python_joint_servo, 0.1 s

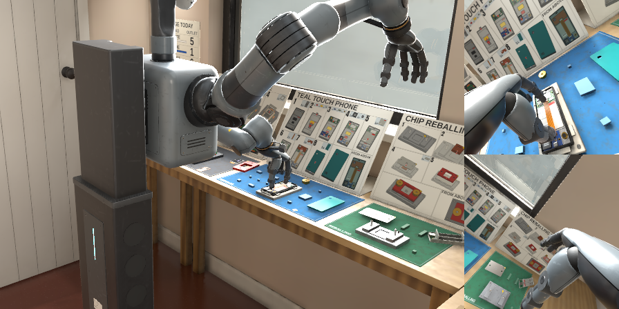R joints 51 133 -31 117 121 -61 18, 466 -422 437, 1 0 -100, 100 0 1, 96, tips 17 -13 122, 29 106 123, 6 107 125, -18 107 121. L joints 53 32 -82 115 20 -94 105, 474 -32 37, -1 -1 -100, -98 -18 1, 33, tips 17 -11 124, 26 -78 125, 6 -44 67, -13 -41 59. Torso joints 642. Base. Camera -720 -1128 667, 63 70 -32, 75 -66 3
right.servo_j([0.882, 2.316, -0.537, 2.049, 2.115, -1.072, 0.309])
right.gripper.move(0.096)
right.move_thumb(0.017, -0.013, 0.122)
right.move_index(0.029, 0.106, 0.123)
right.move_middle(0.006, 0.107, 0.125)
right.move_ring(-0.018, 0.107, 0.121)
left.servo_j([0.926, 0.555, -1.429, 2.006, 0.343, -1.644, 1.831])
left.gripper.move(0.033)
left.move_thumb(0.017, -0.011, 0.124)
left.move_index(0.026, -0.078, 0.125)
left.move_middle(0.006, -0.044, 0.067)
left.move_ring(-0.013, -0.041, 0.059)
torso.move(0.642)
base.move(0.000, 0.000, 0.000)

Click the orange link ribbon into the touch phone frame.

left.servo_j([0.924, 0.550, -1.429, 2.006, 0.342, -1.653, 1.839])
left.gripper.move(0.018)
left.move_thumb(0.017, -0.016, 0.123)
left.move_index(0.026, -0.073, 0.125)
